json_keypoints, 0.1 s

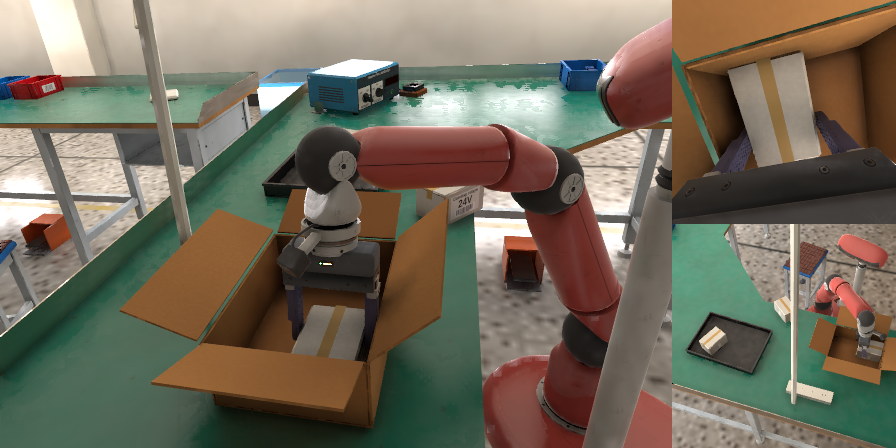R 132 514 60, -12 13 -99, 72 69 1, 84. Camera -290 742 475, 76 -44 -47, -53 -84 -7
{"arm": {"points": [145.5, 498.5, 178.1, 94.2, 477.9, 59.6, 169.1, 549.8, 60.2]}}

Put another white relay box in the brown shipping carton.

{"arm": {"points": [146.8, 497.7, 187.5, 95.7, 477.1, 68.9, 170.6, 549.0, 69.6]}}
